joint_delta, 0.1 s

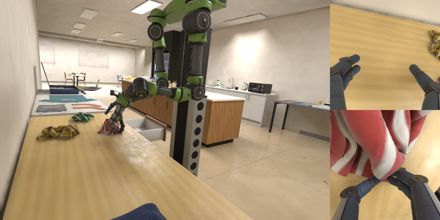R joints 32 -17 84 41 -51 118, 324 -291 817, -8 16 -98, -98 -20 5, 8, tips 0 -12 144, 12 11 145, -12 14 146. L joints -3 -11 110 52 -69 74, 511 96 1053, 57 -16 -81, -6 -99 16, 100, tips 0 59 145, 12 -58 147, -12 -58 146. Torso joints 837. Base. Camera 784 1033 1309, -54 -81 -21, -84 54 7

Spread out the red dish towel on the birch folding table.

R495503493500504503503t500500501i500502501m500498500 L500501500500500501500t500500500i500500499m500500500 B500500500
